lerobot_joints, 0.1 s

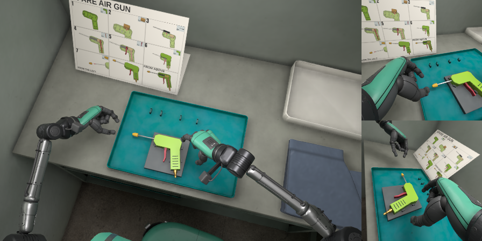R joints 63 25 -77 102 58 -46 26, 425 135 133, -9 30 -95, 60 77 19, 49, tips 15 3 124, 15 90 126, 6 44 74, -10 40 66, -21 39 60. L joints -17 50 28 98 92 -61 1, 426 416 117, 7 -63 -78, -99 -11 0, 15, tips 15 -25 124, 15 -68 126, 7 -43 74, -9 -40 66, -21 -39 59. Torso joints 328. Camera 159 75 1087, 35 12 -93, 33 -94 0
{"right_j1.pos": 63.0, "right_j2.pos": 25.0, "right_j3.pos": -76.7, "right_j4.pos": 102.0, "right_j5.pos": 58.0, "right_j6.pos": -45.5, "right_j7.pos": 26.5, "right_grip.pos": 51, "right_thumb_x.pos": 15.4, "right_thumb_y.pos": 3.5, "right_thumb_z.pos": 124.3, "right_index_x.pos": 15.2, "right_index_y.pos": 90.4, "right_index_z.pos": 125.5, "right_middle_x.pos": 6.2, "right_middle_y.pos": 43.6, "right_middle_z.pos": 74.1, "right_ring_x.pos": -10.0, "right_ring_y.pos": 40.1, "right_ring_z.pos": 66.2, "right_little_x.pos": -21.3, "right_little_y.pos": 38.9, "right_little_z.pos": 59.6, "left_j1.pos": -16.9, "left_j2.pos": 50.3, "left_j3.pos": 27.6, "left_j4.pos": 98.3, "left_j5.pos": 92.0, "left_j6.pos": -61.2, "left_j7.pos": 1.3, "left_grip.pos": 16, "left_thumb_x.pos": 15.4, "left_thumb_y.pos": -25.4, "left_thumb_z.pos": 124.3, "left_index_x.pos": 15.0, "left_index_y.pos": -68.2, "left_index_z.pos": 125.6, "left_middle_x.pos": 6.6, "left_middle_y.pos": -43.4, "left_middle_z.pos": 74.1, "left_ring_x.pos": -9.5, "left_ring_y.pos": -40.1, "left_ring_z.pos": 66.0, "left_little_x.pos": -21.2, "left_little_y.pos": -39.2, "left_little_z.pos": 59.4, "t1.pos": 328.1}

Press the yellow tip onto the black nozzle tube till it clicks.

{"done": true}
